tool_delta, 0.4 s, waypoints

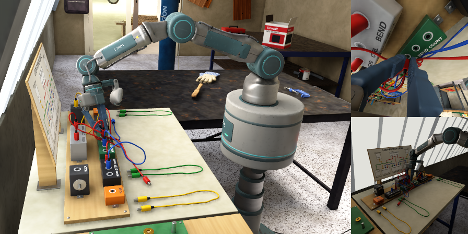R -235 572 1203, 29 90 -34, 82 -4 58, 11. Base. Camera 655, 3 38 92, 100 -7 0

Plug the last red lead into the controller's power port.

R500501508500500500489 B500500500
